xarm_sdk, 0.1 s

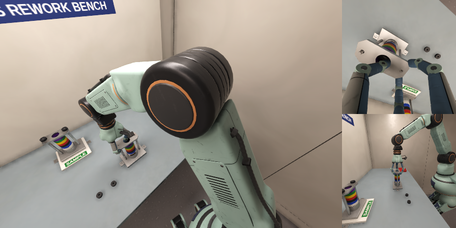R 428 262 1007, 1 1 -100, -32 95 1, 40, tips 0 -27 147, 25 15 146, -24 14 146. Base. Camera 47 175 1515, 64 -31 -70, -43 -90 0
arm.set_servo_cartesian([428.2, 261.8, 1007.5, 179.7, 0.5, -161.4])
arm.set_gripper_position(241)
arm.move_thumb(0.0, -27.4, 146.6)
arm.move_index(24.5, 15.1, 145.7)
arm.move_middle(-24.4, 14.1, 145.9)
base.move(0.0, 0.0, 0.0)

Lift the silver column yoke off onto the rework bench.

arm.set_servo_cartesian([426.6, 263.2, 1032.8, 179.7, 0.5, -161.4])
arm.set_gripper_position(153)
arm.move_thumb(0.0, -12.3, 140.9)
arm.move_index(8.9, 4.0, 139.0)
arm.move_middle(-8.5, 4.2, 138.7)
base.move(0.0, 0.1, 0.0)
